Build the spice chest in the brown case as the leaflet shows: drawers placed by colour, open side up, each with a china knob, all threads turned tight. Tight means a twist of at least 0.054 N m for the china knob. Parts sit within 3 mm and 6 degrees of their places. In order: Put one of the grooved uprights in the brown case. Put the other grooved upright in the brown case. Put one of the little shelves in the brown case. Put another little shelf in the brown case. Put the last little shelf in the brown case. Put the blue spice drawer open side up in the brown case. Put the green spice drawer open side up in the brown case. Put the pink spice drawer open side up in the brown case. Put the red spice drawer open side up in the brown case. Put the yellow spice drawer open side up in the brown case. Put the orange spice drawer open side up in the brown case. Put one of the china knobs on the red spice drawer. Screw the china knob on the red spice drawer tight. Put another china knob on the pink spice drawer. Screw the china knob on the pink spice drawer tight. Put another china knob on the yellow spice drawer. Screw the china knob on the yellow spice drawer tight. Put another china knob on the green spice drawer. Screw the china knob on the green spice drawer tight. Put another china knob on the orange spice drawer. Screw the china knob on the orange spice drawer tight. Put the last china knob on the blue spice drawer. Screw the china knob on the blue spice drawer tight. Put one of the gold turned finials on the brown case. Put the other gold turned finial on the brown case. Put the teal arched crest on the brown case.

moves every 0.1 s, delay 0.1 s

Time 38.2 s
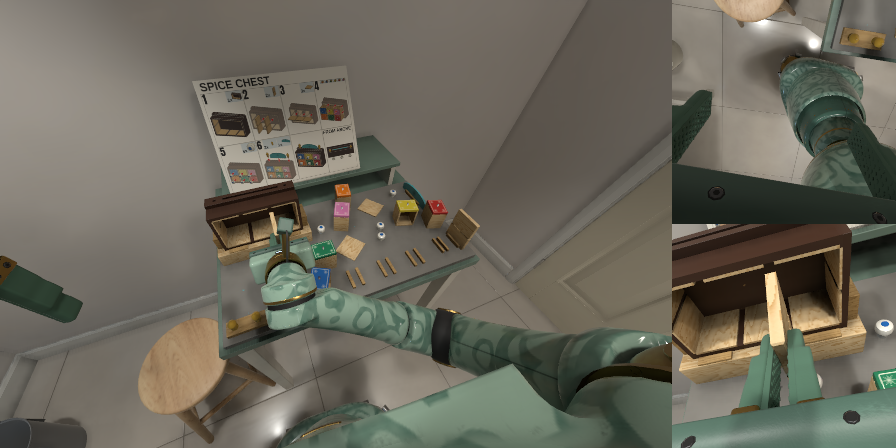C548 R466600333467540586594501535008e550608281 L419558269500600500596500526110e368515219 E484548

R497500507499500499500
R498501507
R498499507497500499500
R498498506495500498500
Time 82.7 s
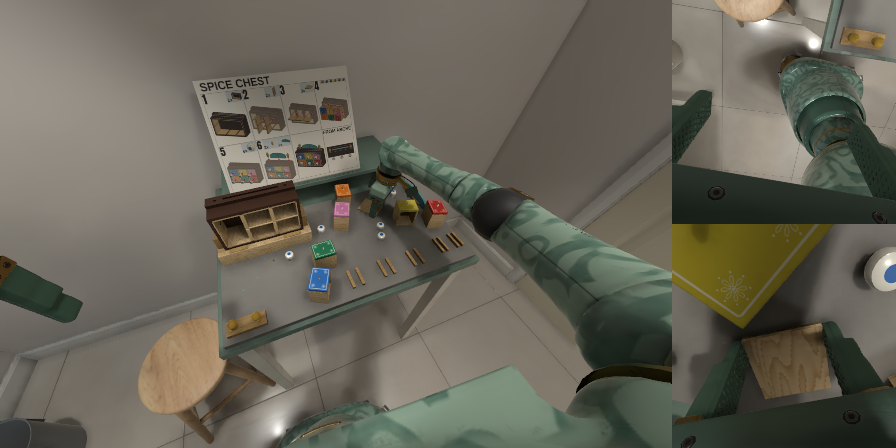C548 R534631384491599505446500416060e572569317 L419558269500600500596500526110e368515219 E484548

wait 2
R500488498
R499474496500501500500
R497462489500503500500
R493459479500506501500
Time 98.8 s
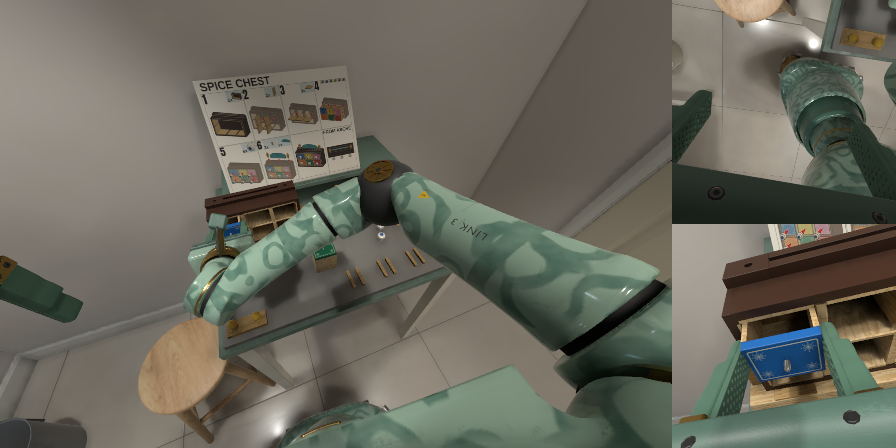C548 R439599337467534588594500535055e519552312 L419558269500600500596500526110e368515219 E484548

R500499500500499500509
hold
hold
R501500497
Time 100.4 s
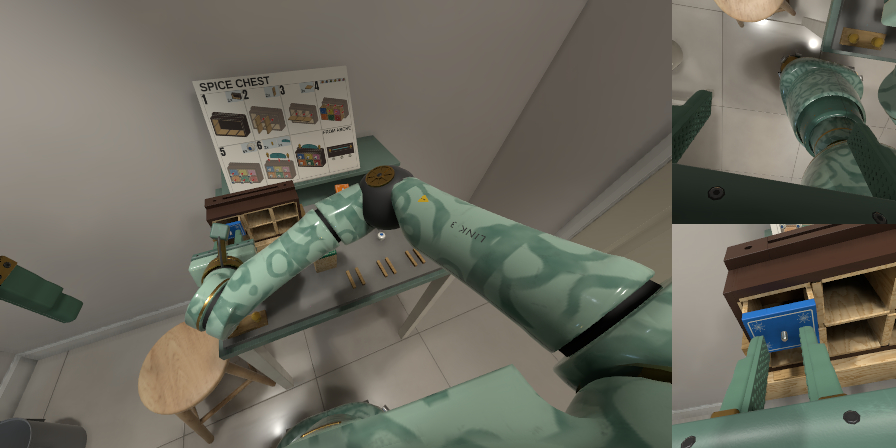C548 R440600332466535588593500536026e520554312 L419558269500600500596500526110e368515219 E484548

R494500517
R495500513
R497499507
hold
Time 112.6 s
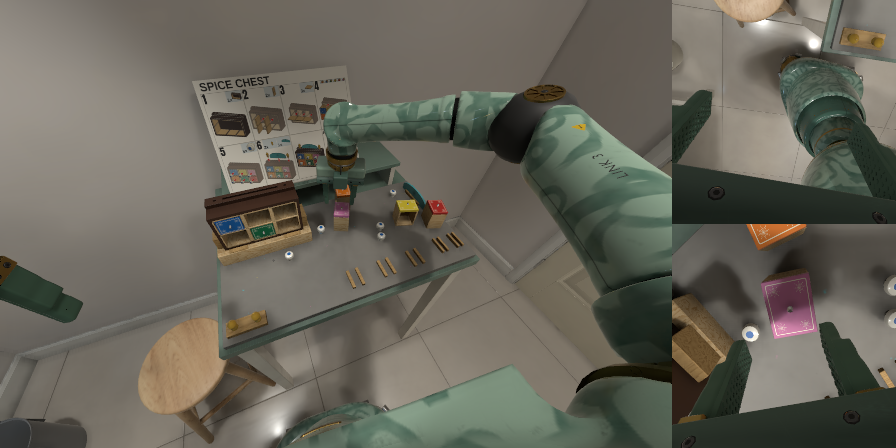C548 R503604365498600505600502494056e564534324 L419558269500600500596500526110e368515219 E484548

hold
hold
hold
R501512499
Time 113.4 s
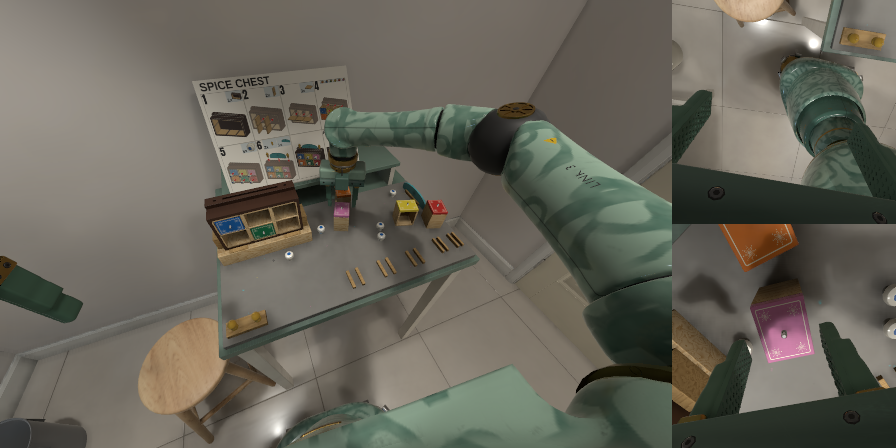C548 R505611368500600500600500493056e560539324 L419558269500600500596500526110e368515219 E484548

R501516499
R501510499
hold
hold
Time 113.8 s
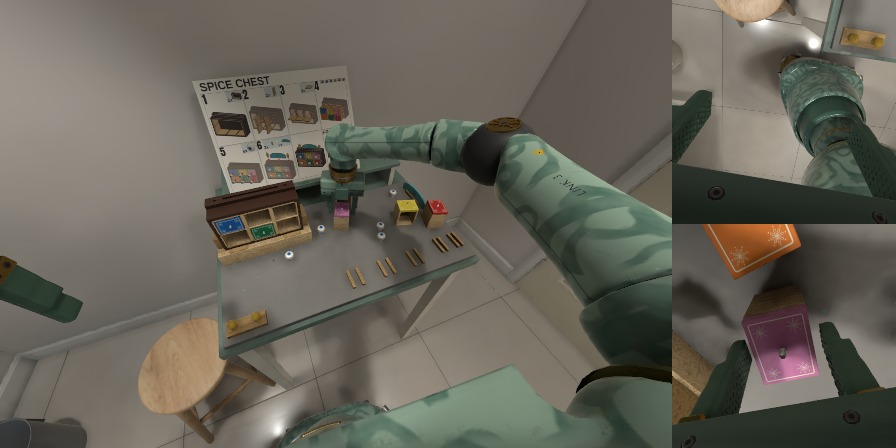C548 R505618368500600500600500493056e560544324 L419558269500600500596500526110e368515219 E484548

R500499500500499500460
R500499500500500500460
R500500499500500500460
hold
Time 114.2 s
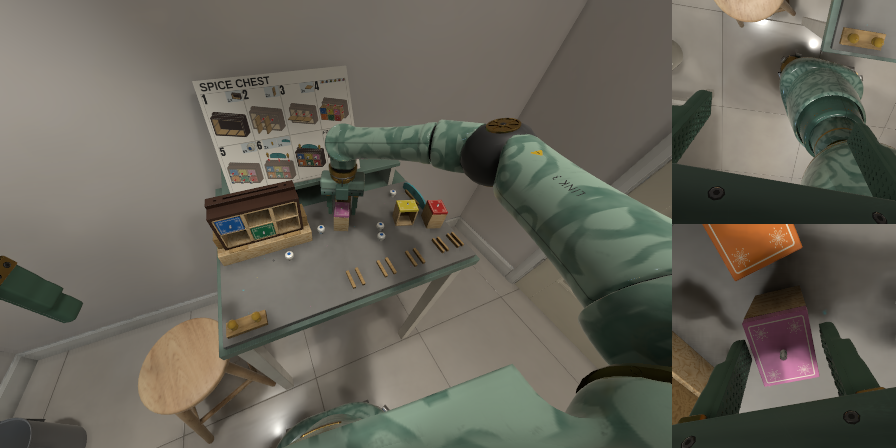C548 R505618368500600500600500493056e560544324 L419558269500600500596500526110e368515219 E484548

hold
hold
R500499500500500500490
R500499500500500500490
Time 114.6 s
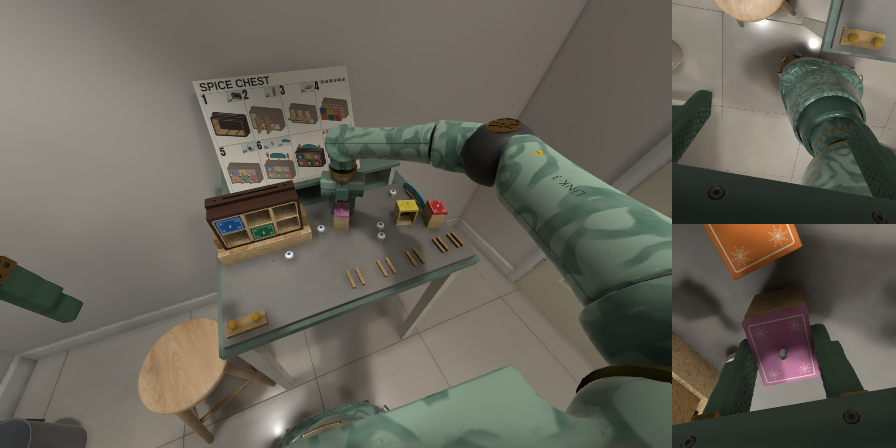C548 R505618368500600500600500493043e560544324 L419558269500600500596500526110e368515219 E484548

R500499500500500500490
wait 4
R500489497503500501500
R499479493507502503500e519479500
R497476485515507506500e531473498
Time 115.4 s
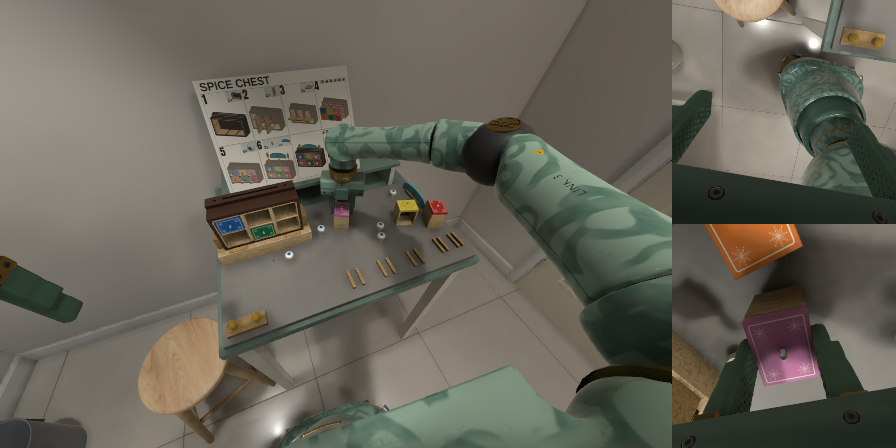C548 R505617367500600502600500493043e561543324 L419558269500600500596500526110e368515219 E484548

R494479476520513509500
R491481471523517514500
R489484470523518517500
R487487470522518519500
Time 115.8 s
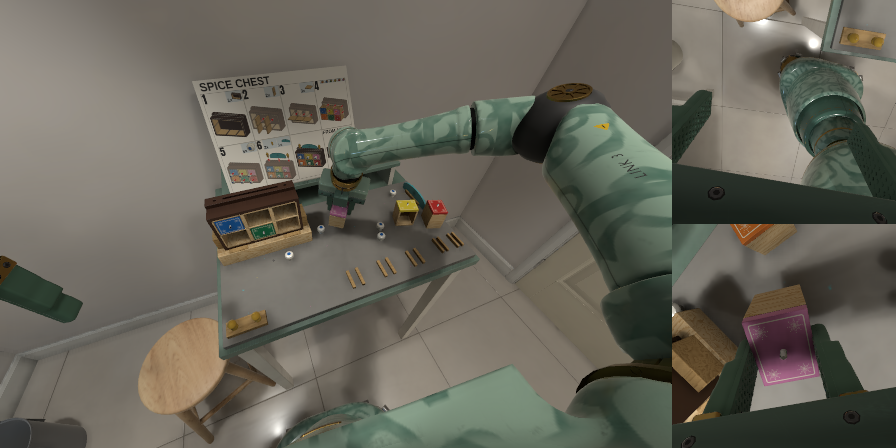C548 R503608359490595530596517479043e574532323 L419558269500600500596500526110e368515219 E484548

R485489471522518520500
R483490473522517522500
R481491474522516525500
R480492475521515527500
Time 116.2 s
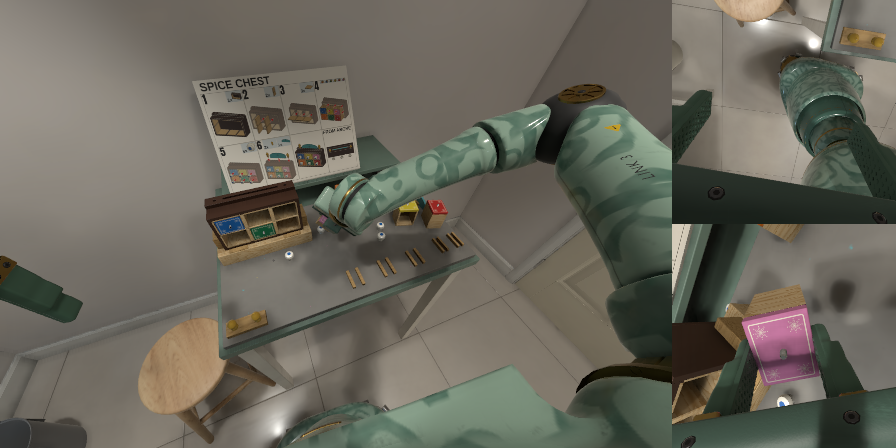C548 R497603347477575562579552467043e576534323 L419558269500600500596500526110e368515219 E484548

R478494477521513528500
R475496479520511529500
R473498482520509529500
R473500487518506528500
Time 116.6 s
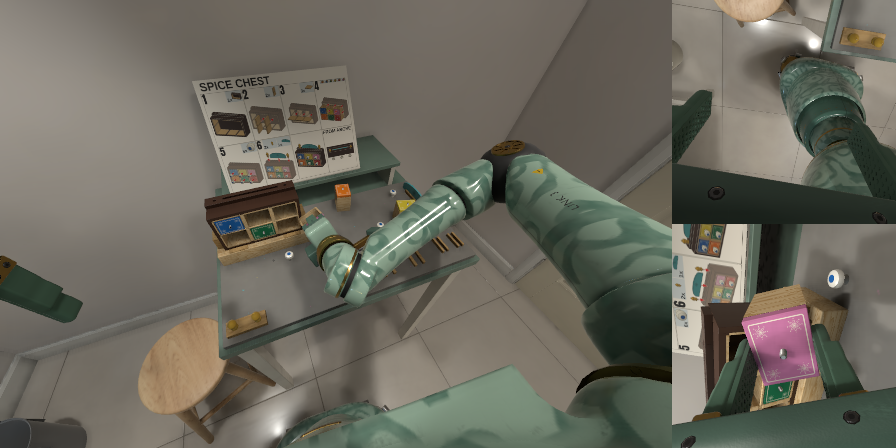C548 R487600337467541585544586475043e566554323 L419558269500600500596500526110e368515219 E484548

R474501492517504526500
R479502499514502520500
R486502504510501514500
R493501504505500508500
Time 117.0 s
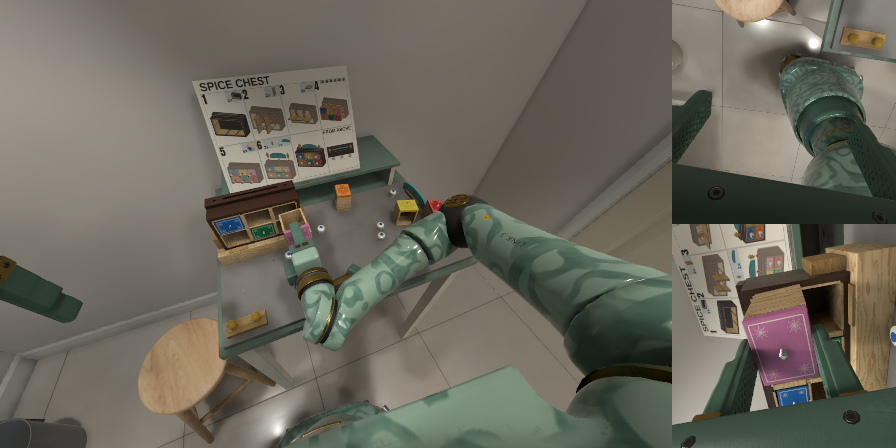C548 R477600334465507593507600495043e556573317 L419558269500600500596500526110e368515219 E484548

hold
hold
hold
hold
hold
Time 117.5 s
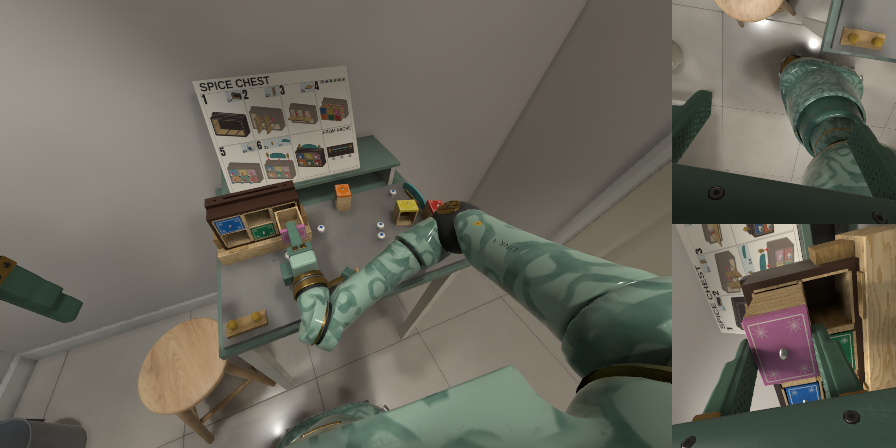C548 R475600335464501593500600499043e554574316 L419558269500600500596500526110e368515219 E484548

R500500501
hold
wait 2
R498499501500501500500
R497498502
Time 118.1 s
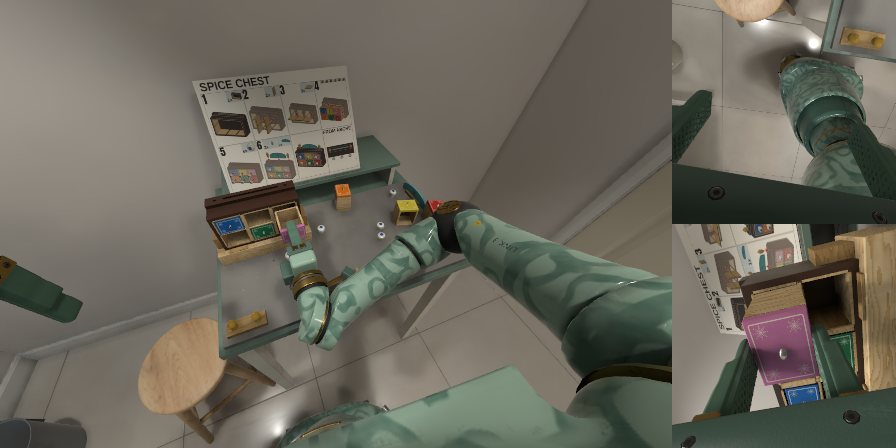C548 R475600335464501593501600499043e554574316 L419558269500600500596500526110e368515219 E484548

R496498504
R497498505
R498499506e496493503
R498499506
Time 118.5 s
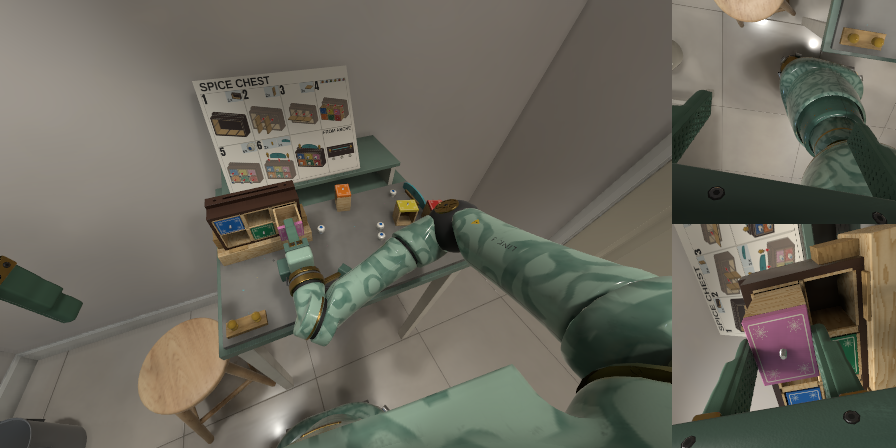C548 R473600337465501594501600499043e553574316 L419558269500600500596500526110e368515219 E484548

hold
R500500501
hold
hold
R496499511
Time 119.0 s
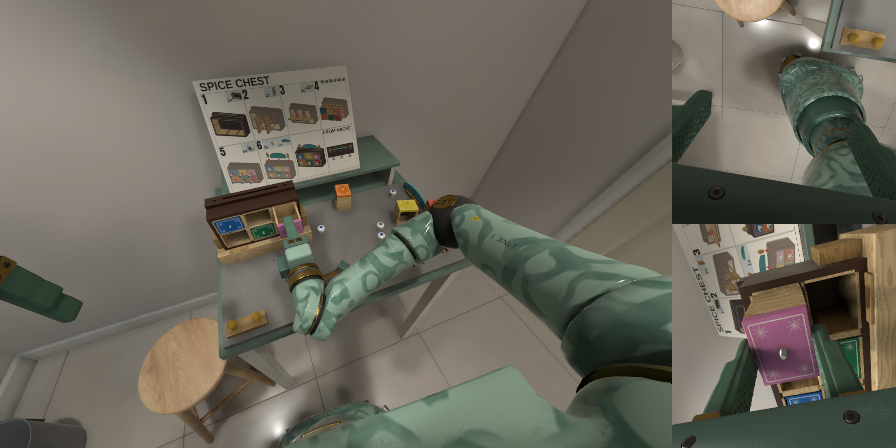C548 R473600339465501594501600499043e552572317 L419558269500600500596500526110e368515219 E484548

R492499522
R490500526
R491500522e492487504
R495499513e494490503
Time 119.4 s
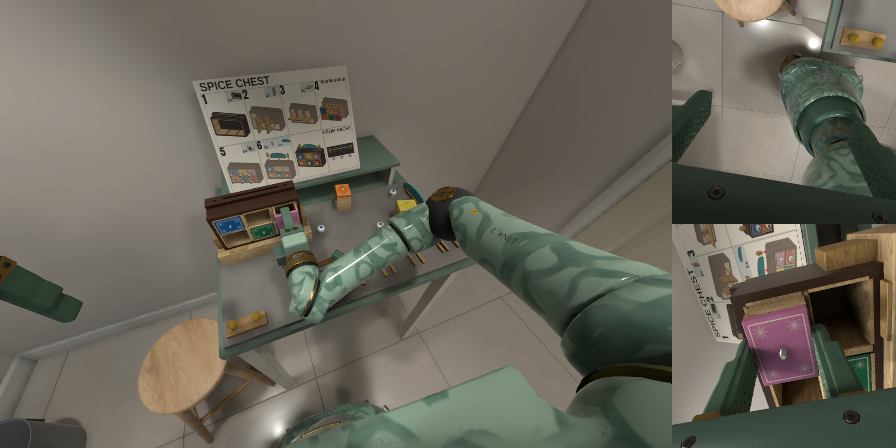C548 R470600348465500594501600500043e550568318 L419558269500600500596500526110e368515219 E484548

R499499504499500500510
R500500500500500500509
hold
R500500500500500500500
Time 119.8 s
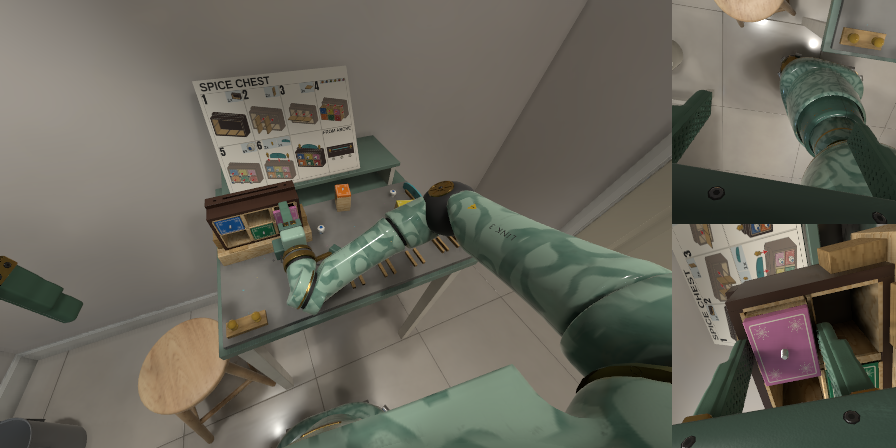C548 R469600350465501594500600500052e549566319 L419558269500600500596500526110e368515219 E484548

R501500498
R504500491
R507500485
R506500488
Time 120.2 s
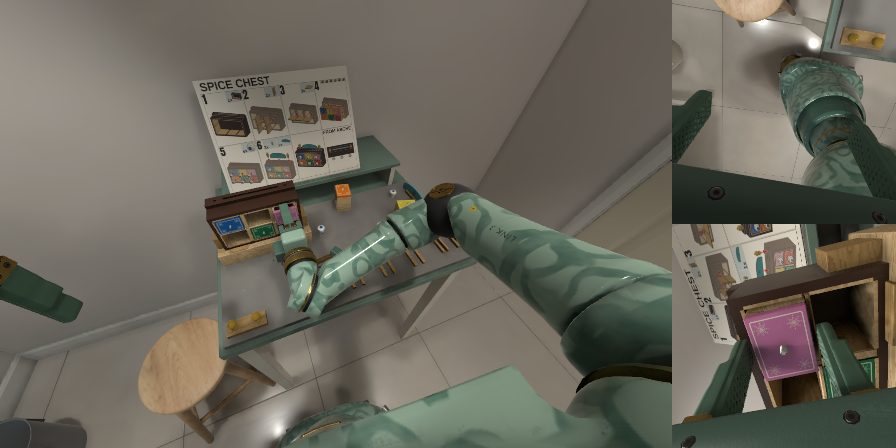C548 R470600347465501594501600499052e549567318 L419558269500600500596500526110e368515219 E484548

hold
R500500499
R500500499500500500468
R500499499
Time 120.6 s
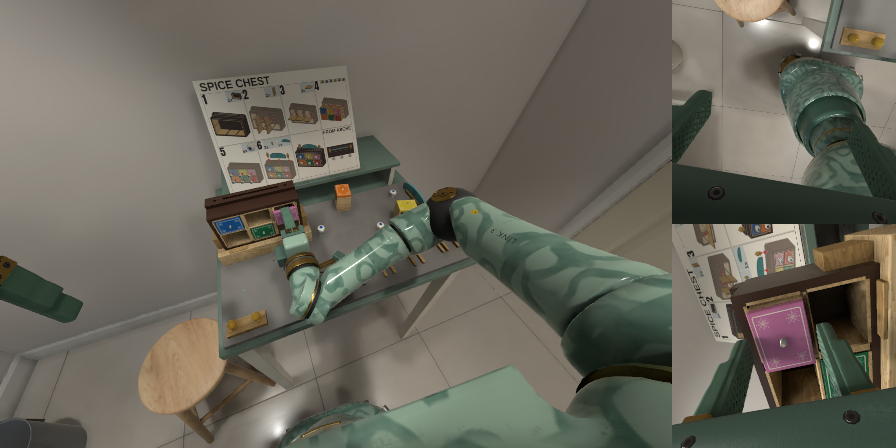C548 R471600345465501594501600499047e551569318 L419558269500600500596500526110e368515219 E484548

hold
hold
R500500501
R498500507
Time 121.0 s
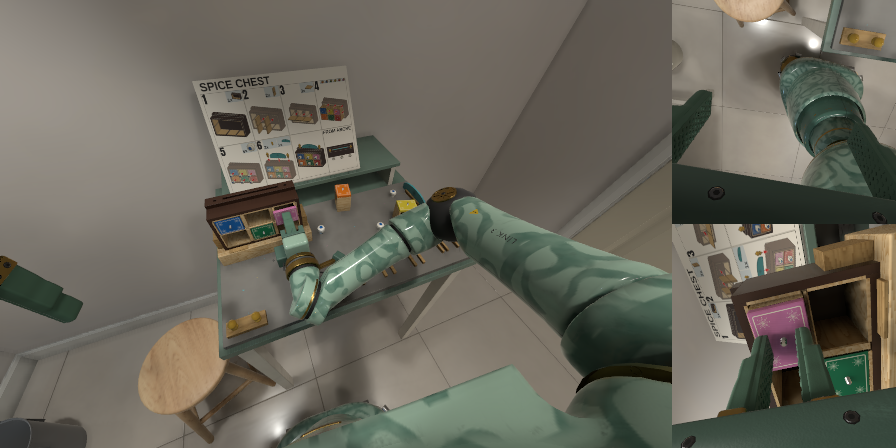C548 R471600345465501594501600499020e551569318 L419558269500600500596500526110e368515219 E484548

R495500513
R495499512e494492503
R497499509e495493502
hold
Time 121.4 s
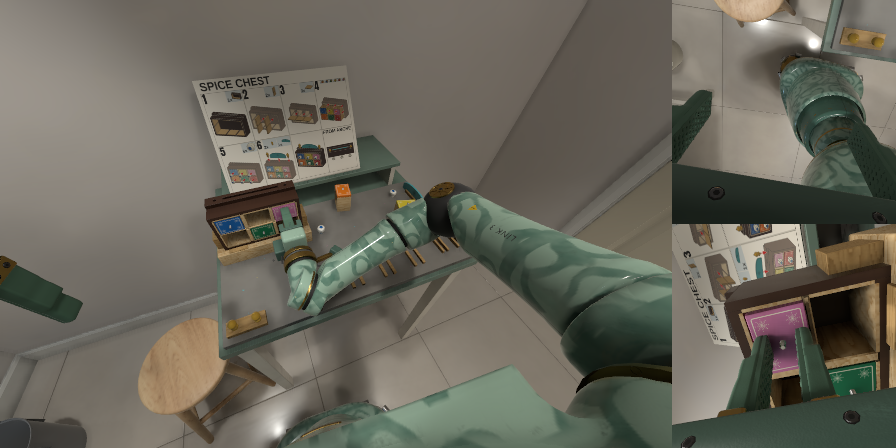C548 R469600350465501594500600499020e549566319 L419558268500600500596500526110e368515219 E484548

R500500501
hold
hold
R504500491
R509500482499500500500
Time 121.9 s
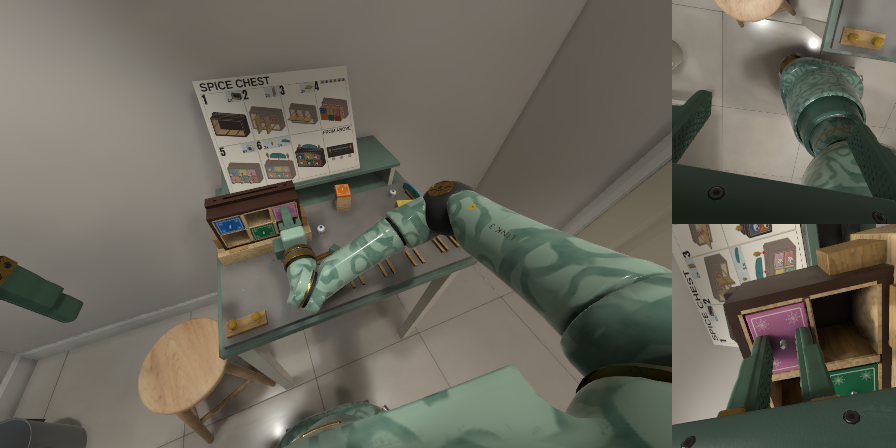C548 R469600350465501594500600499020e549566319 L419558269500600500596500526110e368515219 E484548

R518500486495498501500
R526500497490495503540e531484508
R540501507485493503540e547467512
R552502514481493503540e560456508
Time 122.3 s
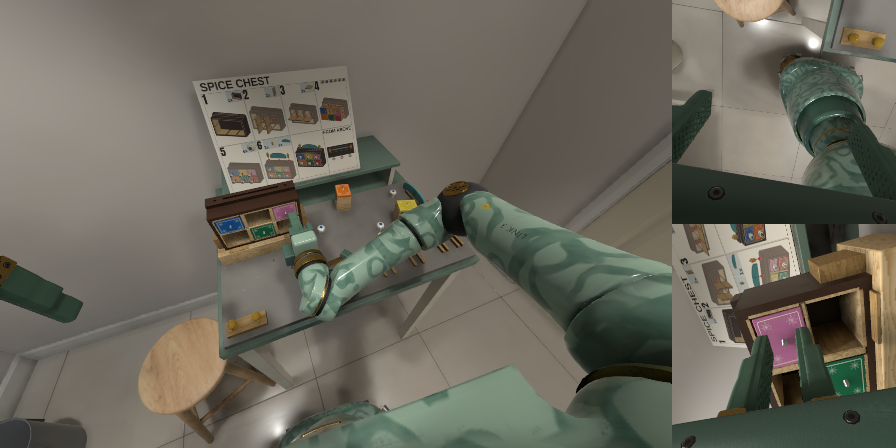C548 R476601346462507592499600492020e557565320 L419558269500600500596500526110e368515219 E484548

R559503517478493504520
R561503518477493504500e582460484
R563504518475494503500e588473468
R563504517475494502500e580478458
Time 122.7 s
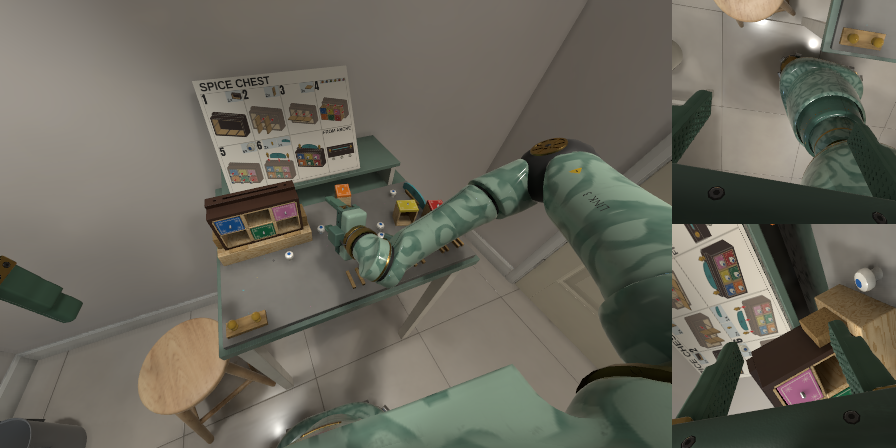C548 R499602352452532582496592462070e587547319 L419558269500600500596500526110e368515219 E484548

R564503516474494501500e566476455
R559503513475495501500e548478460
R542500510481497502500e528484473
R526499507489498501500
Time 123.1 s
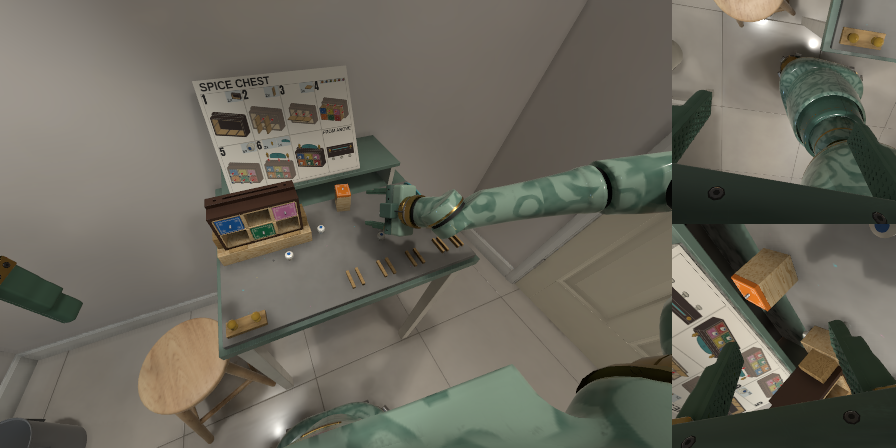C548 R525604358446557561498572431070e614538302 L419558269500600500596500526110e368515219 E484548

R518500505492499500500
R517500504493499500500e500485498
R516501503493499499500e500484499
R517501503493500499500e499484500
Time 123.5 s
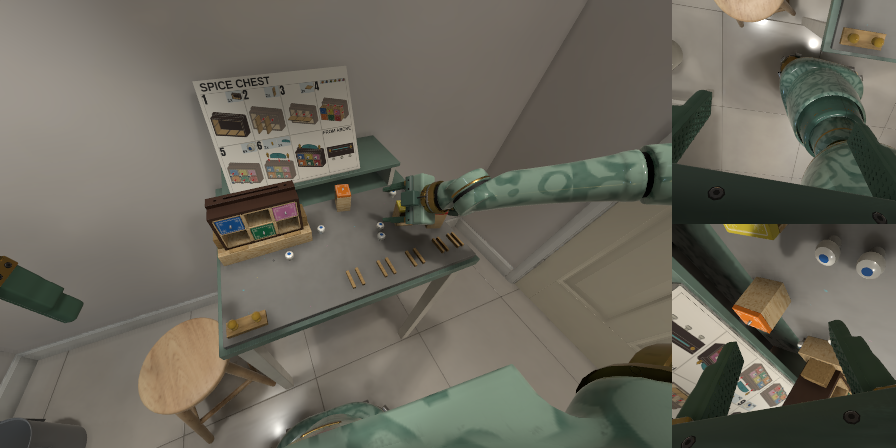C548 R534604361443564551499562421070e618532298 L419559269500600500596500526110e368515219 E484548

R518500504493500499500e502490497
R519500505492500499500e503496496 Le501498500
R520501505491499499500e505503494
R521501505491499500500
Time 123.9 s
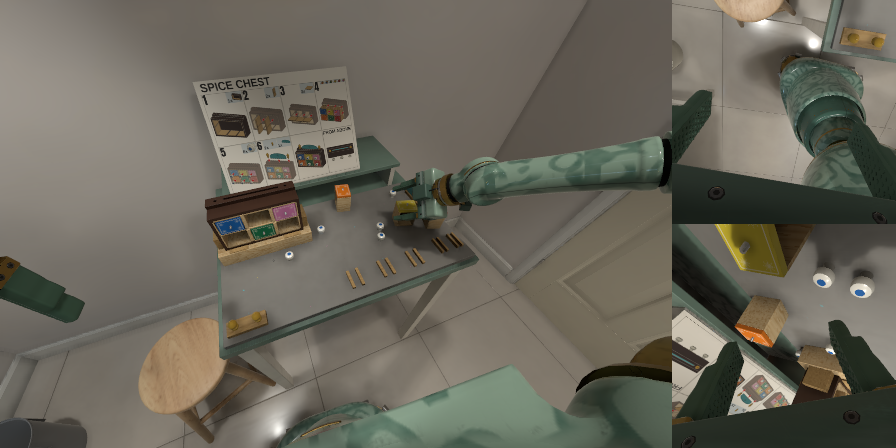C548 R542605363444570544500553415070e618528296 L419559269500600500596500526110e368515219 E484548

R521501503491499500500
R522501503491499499500
R524500504490499499500e503511497
R537501507485500498500e502514498
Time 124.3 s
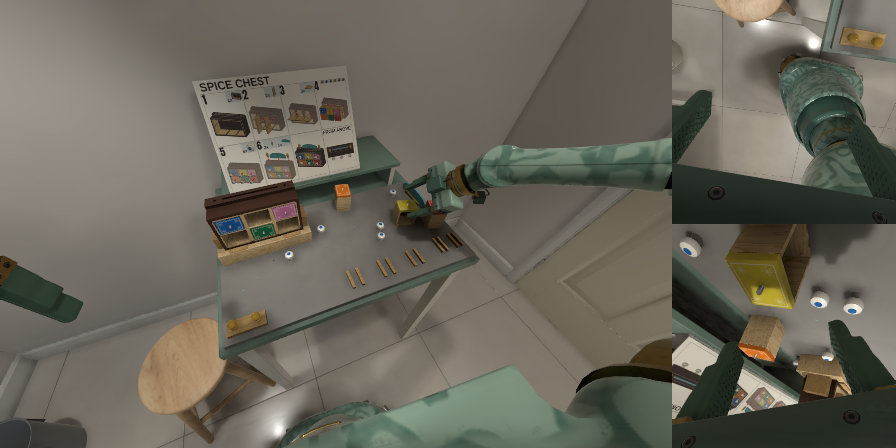C548 R551605365444576534501542409070e621532294 L419558269500600500596500526110e368515219 E484548

R553502510480500497500e498514503
R557502510480500497500e492511511
R551502509482500497500e487509516
R540501507485500496500e485509518
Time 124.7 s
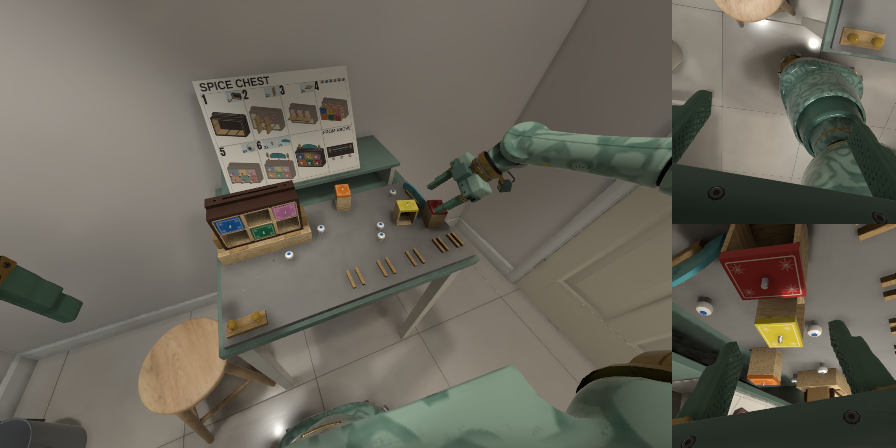C548 R570605368446583514503518402070e620537295 L419558269500600500596500526110e368515219 E484548

R528501504488500496500e485508517
R515501502493500497500
R506501501
R501501500
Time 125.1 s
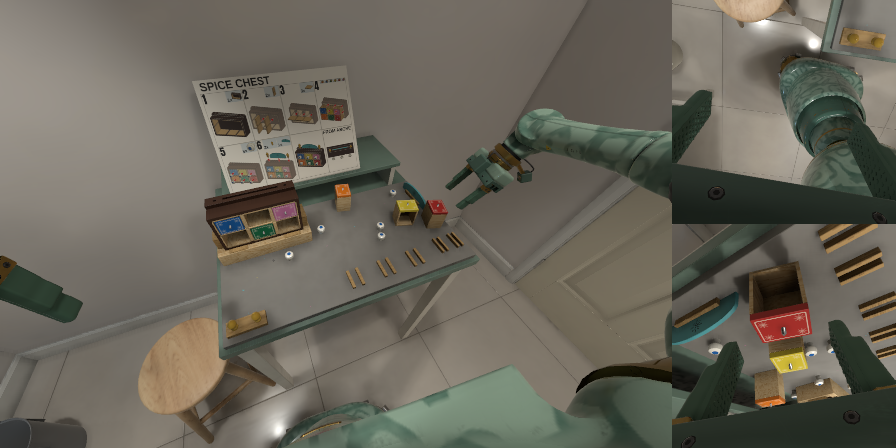C548 R583606370449586499504501400070e615540301 L419558269500600500596500526110e368515219 E484548

hold
hold
hold
R500499499
hold
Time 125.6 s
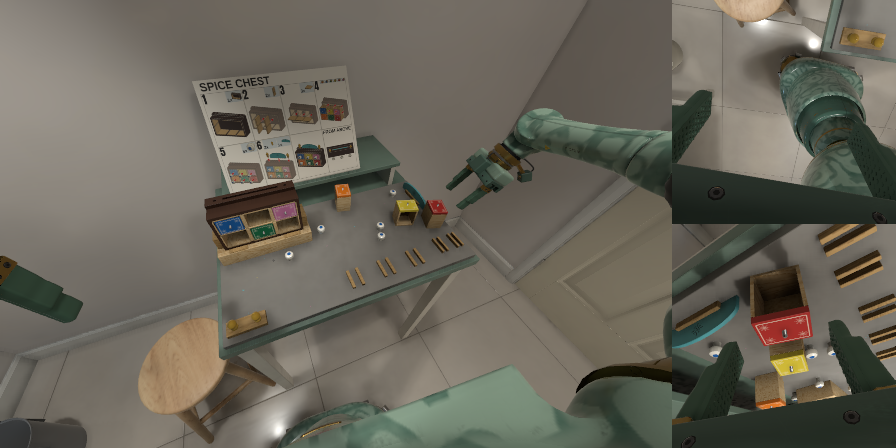C548 R584606370450587499504500400070e615540301 L419558269500600500596500526110e368515219 E484548

hold
hold
R494510500
R488519501500500501500e495512504
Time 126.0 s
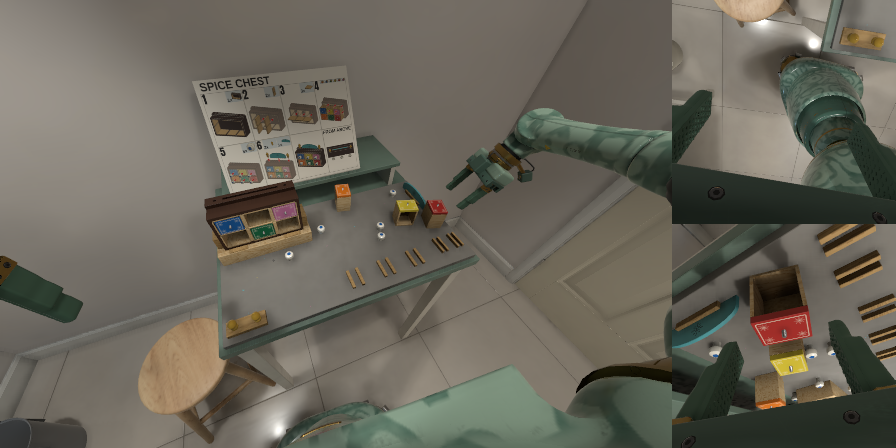C548 R583606370450587499503501400070e615540301 L419558269500600500596500526110e368515219 E484548

R486521501e495516504
R489518501e496515503
R490516500e496510503
R492514499500501500500
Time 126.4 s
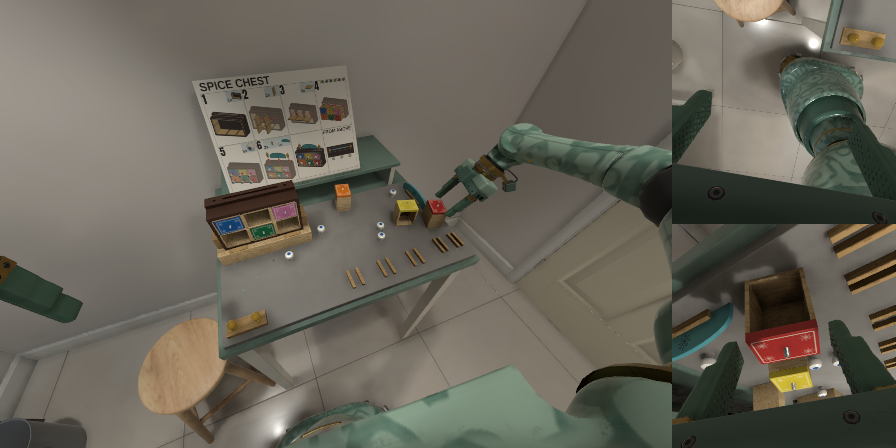C548 R578615371450586498504500400070e613545302 L419558268500600500596500526110e368515219 E484548

R495508499
hold
hold
R500499500500500500460
R500499500500500500460
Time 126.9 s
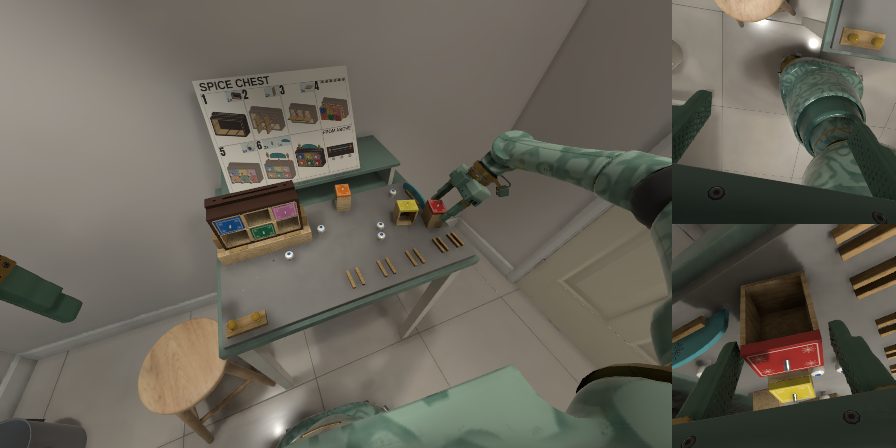C548 R576618371450586499503500400070e612547303 L419558269500600500596500526110e368515219 E484548

R500499500500500500460
R500500500500500500490
R500500499500500500490
R500500499500500500490
hold
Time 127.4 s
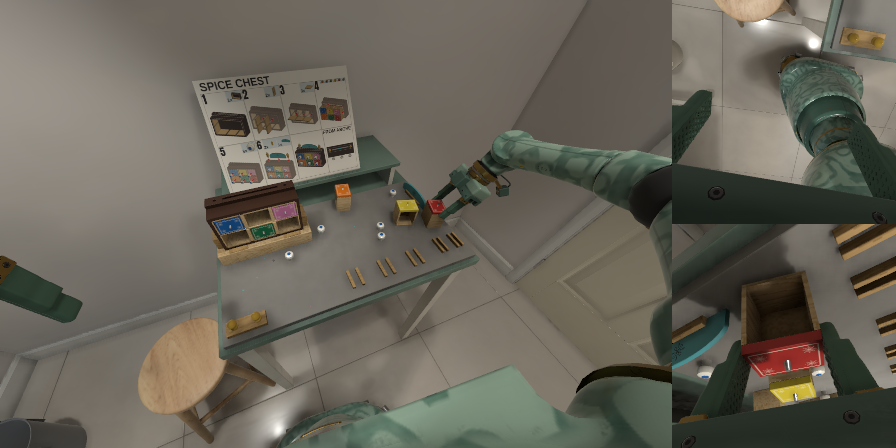C548 R576618371449586499503500400055e612547303 L419558269500600500596500526110e368515219 E484548

hold
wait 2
R500485499501498500500
R500469499503495500500
R501458497508490500500
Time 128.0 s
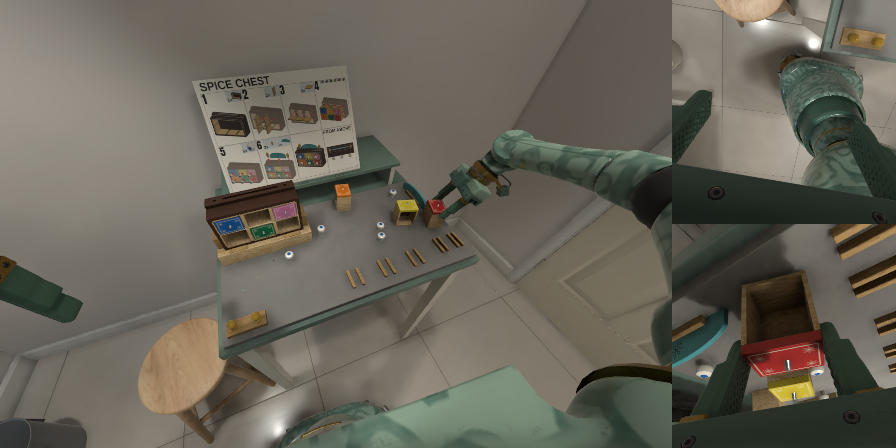C548 R576618371450586498503500400055e613546303 L419558269500600500596500526110e368515219 E484548

R499457493513486500500
R493464489517485500500
R484476485519485499500
R472487482523484497500
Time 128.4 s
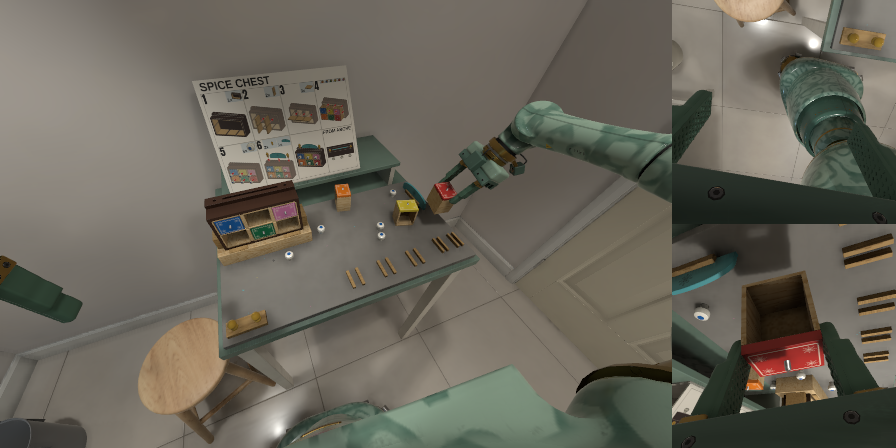C548 R575599368450586505521518404055e620541296 L419558269500600500596500526110e368515219 E484548

R461494479526482496500
R454500478527481495500
R451504479527482493500
R448507480527483491500e499500502
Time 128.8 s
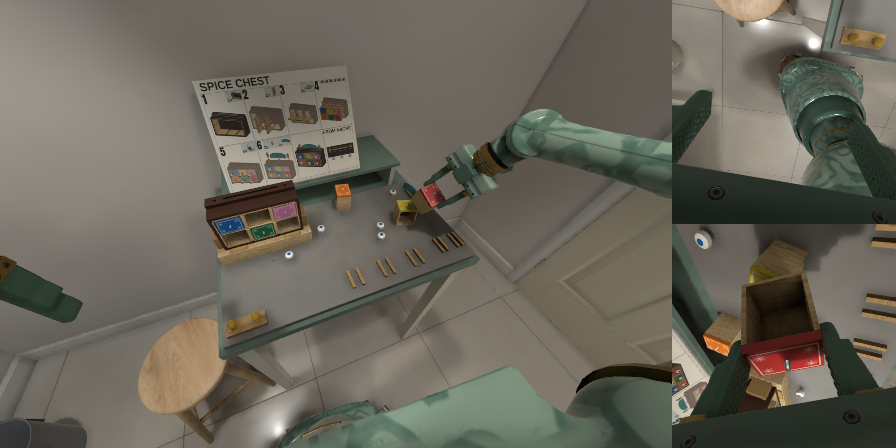C548 R560596360452584524546548425055e626541286 L419558269500600500596500526110e368515219 E484548

R447508480527483489500
R444508480528483488500
R444510480527484487500
R442510481527485485500
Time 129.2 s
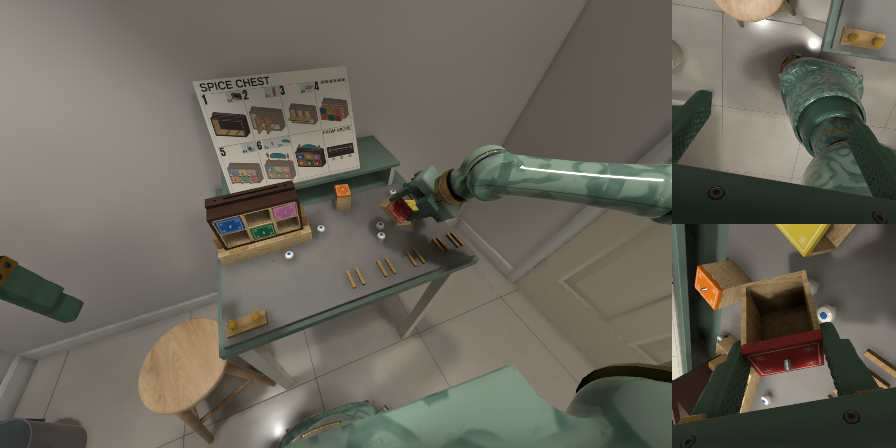C548 R538600352456578545570561463055e623542291 L419559269500600500596500526110e368515219 E484548

R441510483526486483500
R438510483526487482500
R438510483525488481500e429529543
R438511483523490481500e420529535
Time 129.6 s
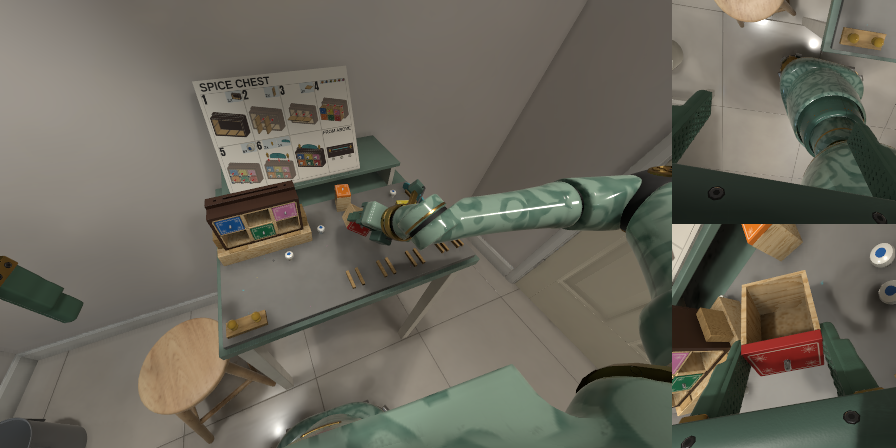C548 R516604345461568562586552498055e605553308 L419558269500600500596501526110e368515219 E484548

R438510484522491481500e416529524
R442510485519492481500
R449509488515493483500
R460507493509493486500
